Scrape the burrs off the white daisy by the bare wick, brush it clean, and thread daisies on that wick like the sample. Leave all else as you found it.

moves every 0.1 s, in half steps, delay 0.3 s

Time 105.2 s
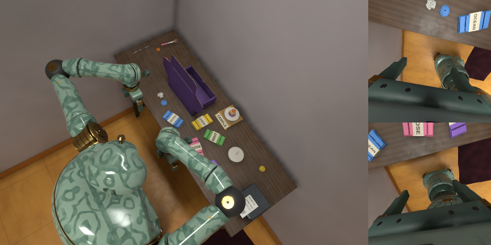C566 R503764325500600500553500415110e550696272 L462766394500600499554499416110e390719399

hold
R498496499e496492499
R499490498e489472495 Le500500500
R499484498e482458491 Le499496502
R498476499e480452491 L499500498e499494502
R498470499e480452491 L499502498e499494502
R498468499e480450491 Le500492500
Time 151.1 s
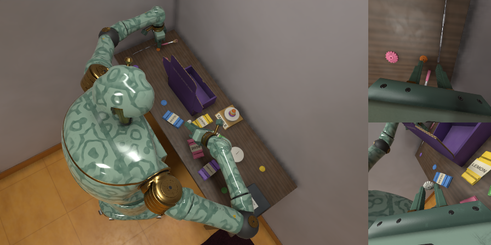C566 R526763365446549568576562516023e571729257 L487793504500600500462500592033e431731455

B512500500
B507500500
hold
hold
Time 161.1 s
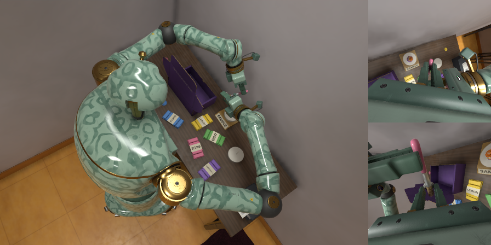C566 R562737389465548580546584470023e586711273 L582726387545584469497467406008e500703441

L483506493
L485506496
L496500499
L509494504
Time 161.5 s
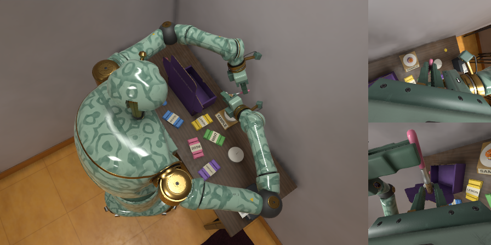C566 R562737388465548580546584470023e586711273 L582726387545584469497467406008e499703442

L515492506
L513494505
L500498500
L487502495
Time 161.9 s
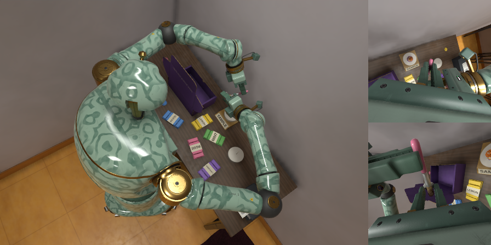C566 R562737389465548580546584470023e586711273 L582726387545584469497467406008e499703442

L483504493
L485504496
L496502499
L509496504
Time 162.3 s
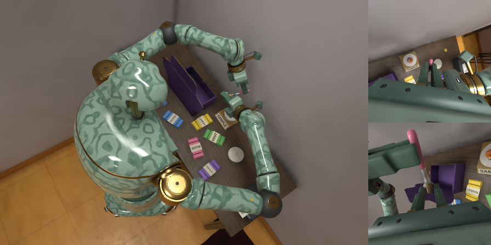C566 R562737388465548580546584470023e586711273 L583726387545584469497467406008e499703441

L515494506
L513494505
L500498500
L489502495
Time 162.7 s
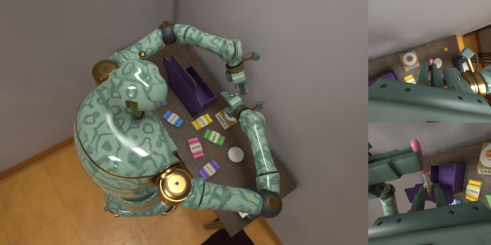C566 R562737389465548580546584470023e586711273 L582726387545584469497467406008e500703441

L483504493
L485504496
L496500499
L507496504
